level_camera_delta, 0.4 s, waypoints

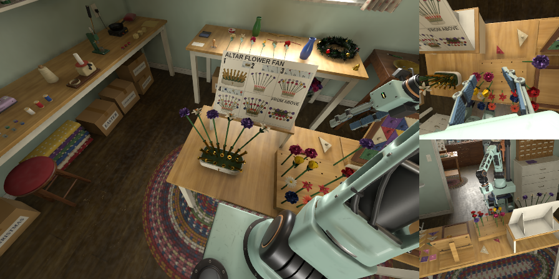R 497 431 366, -13 97 22, 99 15 -5, 72. Base. Camera 788, 0 82 57, 100 0 0

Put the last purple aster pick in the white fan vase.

R660531488488553490500 B500500500
